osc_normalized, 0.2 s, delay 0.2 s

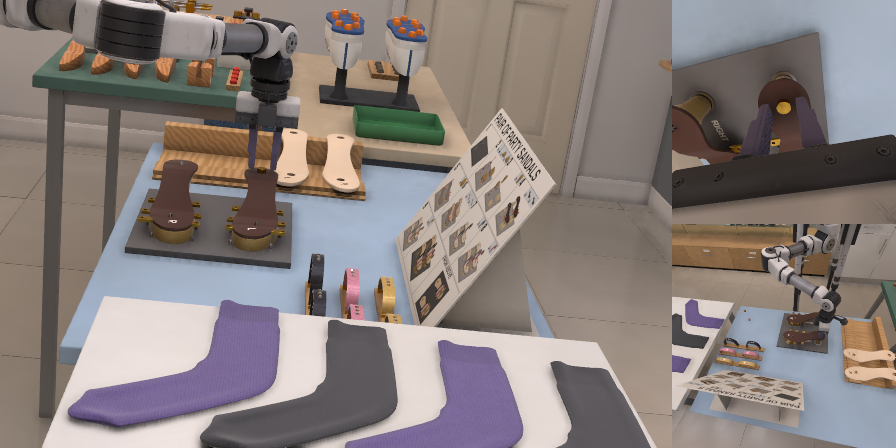R 705 37 105, 0 0 -100, 100 0 0, 28. Base. Camera 703 -1860 687, 7 94 -34, 99 -3 12

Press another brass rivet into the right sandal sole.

[-0.092, -0.256, 0.039, 0.000, 0.000, 0.000, 0.49, 0.000, 0.000, 0.000]
